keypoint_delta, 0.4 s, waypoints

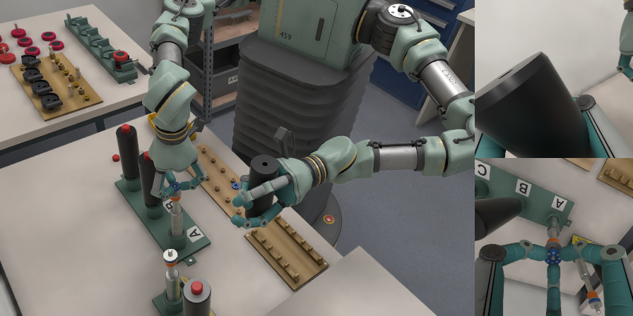R -87 658 582, 0 100 0, 50 0 -87, 18, tips 0 -18 131, 14 8 131, -14 8 131. L 36 549 460, -86 0 -50, -50 0 86, 30, tips 0 -14 123, 19 -14 147, -28 -14 147. Base. Camera 871, 5 69 72, 100 -7 0

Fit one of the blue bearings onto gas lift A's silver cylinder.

R500514500507500487492500513t500507496i491493494m510493493 L500499500497501506504501494t500486487i499515498m497508499 B500500500
